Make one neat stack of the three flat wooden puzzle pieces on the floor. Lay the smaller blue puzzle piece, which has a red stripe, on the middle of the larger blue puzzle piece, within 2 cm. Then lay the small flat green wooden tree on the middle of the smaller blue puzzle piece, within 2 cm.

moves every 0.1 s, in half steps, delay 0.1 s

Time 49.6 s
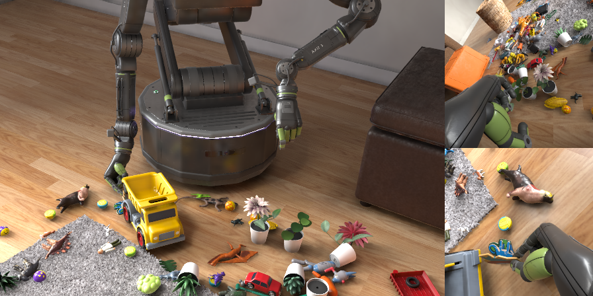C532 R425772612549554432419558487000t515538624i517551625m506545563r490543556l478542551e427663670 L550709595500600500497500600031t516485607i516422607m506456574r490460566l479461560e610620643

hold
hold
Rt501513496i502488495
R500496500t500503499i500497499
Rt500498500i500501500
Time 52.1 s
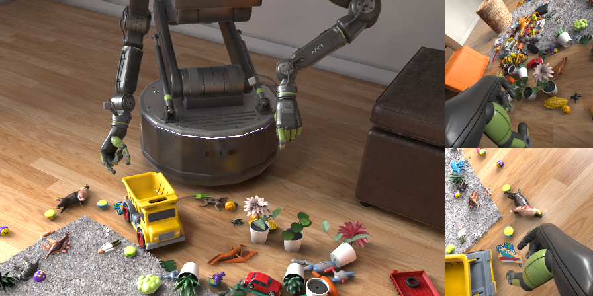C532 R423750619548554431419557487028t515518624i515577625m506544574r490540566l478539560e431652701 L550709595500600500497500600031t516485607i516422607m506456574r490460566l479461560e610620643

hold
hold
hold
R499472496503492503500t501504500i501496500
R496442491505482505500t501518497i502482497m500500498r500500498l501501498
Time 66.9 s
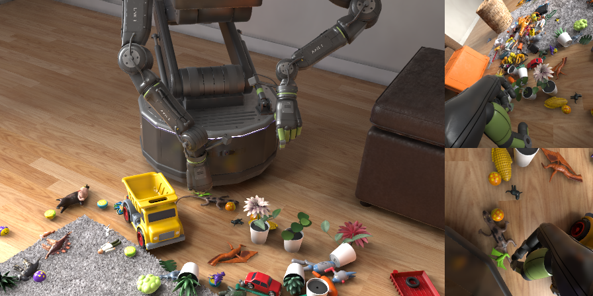C532 R490757605487574566529567431000t514538624i518549625m506544570r490540563l479539557e440656622 L550709595500600500497500600031t516485607i516422607m506456574r490460566l479461560e610620643

Ri500502500
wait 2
Rt500500499i500503500
Rt507505498i499513503m500499503
Rt530518492i498545502m499502523r500497510l501499503
Rt544532480i502572490m497537552r498515544l499501523
Rt538542467i508576472m498591540r493563555l490529545
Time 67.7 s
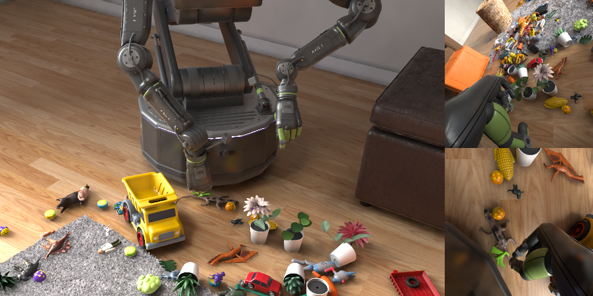C532 R490756605486574566530567432000t535548620i517576629m506543587r490538570l479538560e440656622 L550709595500600500497500600031t516485607i516422607m506456574r490460566l479461560e610620643

Rt515545459i510552470m499600506r493598525l480574530
Rt498533469m501568478r495586488l482579502
Rt494518482i502508492m501517490r499534485l489543489
Rt496505496i501502498m500497502r500508493l499509494
Rt496495507i501492508m500461519r501483510l499499501
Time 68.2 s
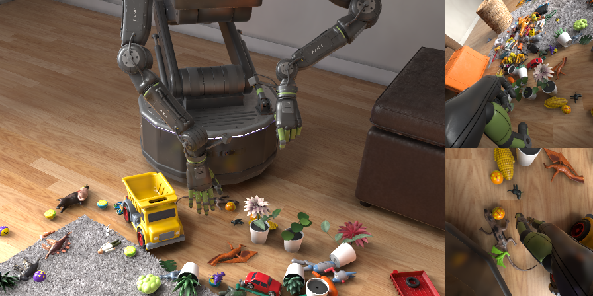C532 R490756605486574566530567432028t559601574i527641601m504646609r483637605l459616592e440656622 L550709595500600500497500600031t516485607i516422607m506456574r490460566l479461560e610620643

Rt491487515i503484513m501412502r504432512l505466512
Rt483482517i502474518m501405457r507404477l514429496
Rt479484511i501479512m501441442r506427445l517430465
Rt484492504i500487507r503472447l506461452
Rt493496502i500494502m500499488l506492468
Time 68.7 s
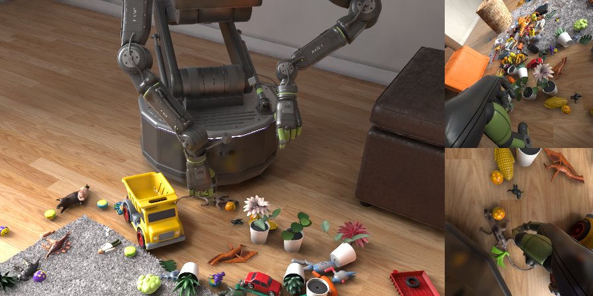C532 R490756606486574566530567432000t537582593i529613620m505539574r490537574l473538576e440656622 L550709595500600500497500600031t516485607i516422607m506456574r490460566l479461560e610620643

Rt499497501m500500493r500501491l504500490
Rm500501495l501501496
R495504515502500502500t500498500
R487510532503502505500
R483512539503502505500t499500500e481504510
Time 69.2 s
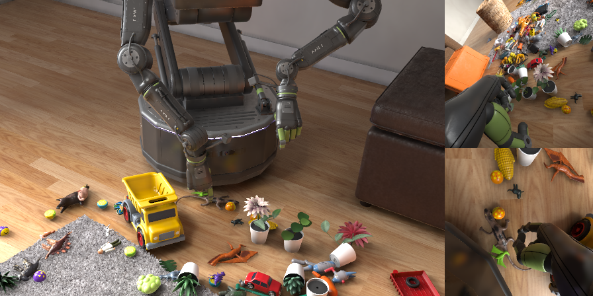C532 R489757608486573567529568432000t533578594i529609621m506540564r490538558l478537555e439657624 L550709594500600500497500600031t516485607i516422607m506456574r490460566l479461560e610620643

R483510537503502505500
R490506524
hold
R500500500
hold
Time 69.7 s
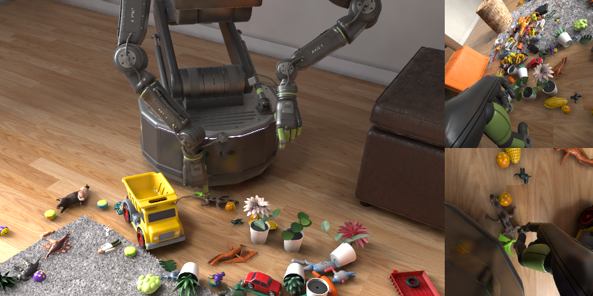C532 R486759614485572568526569433000t532578594i529609621m506540564r490538558l478537554e436657625 L550709595500600500497500600031t516485607i516422607m506456574r490460566l479461560e610620643

hold
R500504502
R499508504
R501510504
R501510504
R499510506
R499510506
